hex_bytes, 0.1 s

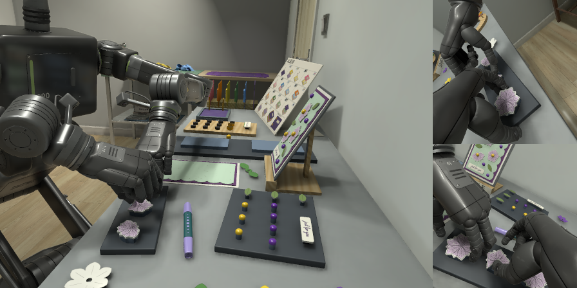R -127 278 512, 18 92 35, 98 -20 4, 18, tips 15 23 124, 16 68 124, 7 44 69, -10 40 61, -21 40 56. L -134 301 595, 0 100 -6, 13 6 99, 67, tips 15 -6 125, 24 -88 125, 7 -88 126, -10 -40 66, -22 -39 59. Base. Camera 325, 1 32 95, 100 -3 0

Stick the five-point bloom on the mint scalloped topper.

800800800800800800D537F57E080C7F582C8178008017F18008017F38008008008008008008008008004DA800800800800800800800800800800800800800800800800800800
